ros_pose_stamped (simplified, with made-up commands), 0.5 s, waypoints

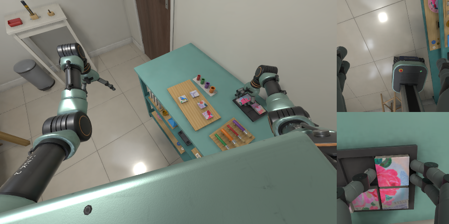R 470 -606 29, 0 0 -100, 97 23 0, 50, tips 0 -34 146, 12 33 147, -12 33 147. L 656 236 161, 0 0 -100, 0 -100 0, 126, tips 0 75 145, 12 -74 147, -12 -74 147. Base. Camera 119 -18 727, 48 -12 -87, -25 -97 0
right_pose: {position: {x: 0.4697, y: -0.6056, z: 0.0292}, orientation: {x: -0.621, y: -0.784, z: -0.001, w: 0.001}}
right_gripper: {position: 0.0501}
right_thumb: {thumb_x: 0.0000, thumb_y: -0.0339, thumb_z: 0.1458}
right_index: {index_x: 0.0115, index_y: 0.0332, index_z: 0.1468}
right_middle: {middle_x: -0.0115, middle_y: 0.0333, middle_z: 0.1468}
left_pose: {position: {x: 0.6558, y: 0.2362, z: 0.1609}, orientation: {x: -1.000, y: 0.000, z: 0.001, w: 0.001}}
left_gripper: {position: 0.1261}
left_thumb: {thumb_x: 0.0000, thumb_y: 0.0751, thumb_z: 0.1454}
left_index: {index_x: 0.0115, index_y: -0.0741, index_z: 0.1465}
left_middle: {middle_x: -0.0115, middle_y: -0.0741, middle_z: 0.1465}
base: {forward: 0.0000, left: 0.0000, turn_left: 0.000}

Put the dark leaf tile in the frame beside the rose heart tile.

right_pose: {position: {x: 0.4747, y: -0.5709, z: 0.0595}, orientation: {x: -0.617, y: -0.787, z: 0.000, w: 0.001}}
right_gripper: {position: 0.0600}
right_thumb: {thumb_x: 0.0000, thumb_y: -0.0389, thumb_z: 0.1458}
right_index: {index_x: 0.0115, index_y: 0.0374, index_z: 0.1468}
right_middle: {middle_x: -0.0115, middle_y: 0.0375, middle_z: 0.1468}
left_pose: {position: {x: 0.6560, y: 0.2360, z: 0.1609}, orientation: {x: -1.000, y: 0.000, z: 0.001, w: 0.001}}
base: {forward: -0.0001, left: 0.0000, turn_left: 0.000}
